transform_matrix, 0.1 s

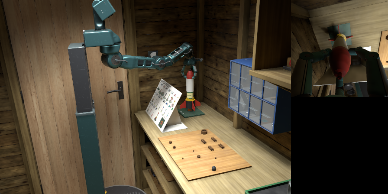R 667 269 1100, 1 2 -100, -58 -81 -2, 49, tips 0 -32 151, 30 17 151, -27 16 150. Base. Camera -28 -1613 1627, 17 93 -32, 98 -20 -5
matrix: 0.813 -0.583 0.012 0.667 -0.583 -0.813 0.015 0.269 0.000 -0.019 -1.000 1.100; gripper: 0.049; thumb: 0.000 -0.032 0.151; index: 0.030 0.017 0.151; middle: -0.027 0.016 0.150
base: 0.000 0.000 0.000

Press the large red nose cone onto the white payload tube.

matrix: 0.813 -0.583 -0.017 0.668 -0.583 -0.813 0.004 0.268 -0.016 0.007 -1.000 1.085; gripper: 0.034; thumb: 0.000 0.001 0.135; index: -0.011 -0.004 0.127; middle: 0.010 -0.005 0.127
